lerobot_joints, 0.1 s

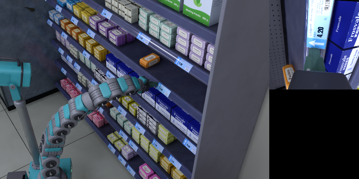R joints -14 6 8 9 18 25 61, 676 131 1064, 71 55 -45, -40 -22 -89, 0. Torso joints 203. Camera 422 -1173 2080, 8 78 -62, 99 -11 -1
{"j1.pos": -13.6, "j2.pos": 5.9, "j3.pos": 8.1, "j4.pos": 8.5, "j5.pos": 18.2, "j6.pos": 24.5, "j7.pos": 60.7, "grip.pos": 0, "t1.pos": 203.2}

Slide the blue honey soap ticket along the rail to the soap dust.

{"j1.pos": -13.1, "j2.pos": 7.4, "j3.pos": 9.6, "j4.pos": 6.6, "j5.pos": 18.1, "j6.pos": 25.7, "j7.pos": 58.6, "grip.pos": 0, "t1.pos": 203.0}
